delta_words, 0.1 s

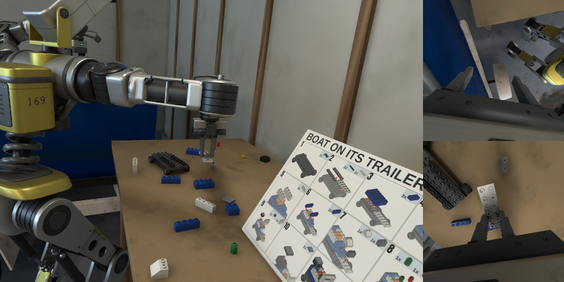R 12 325 983, 1 100 0, 98 0 20, 25. L -536 106 1230, 0 100 0, -3 0 -100, 86. Base. Camera 419, 2 27 96, 100 -9 0

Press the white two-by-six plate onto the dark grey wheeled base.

R left 50 up 6 away 36 ccw 7 close 25 L right 0 B500500500
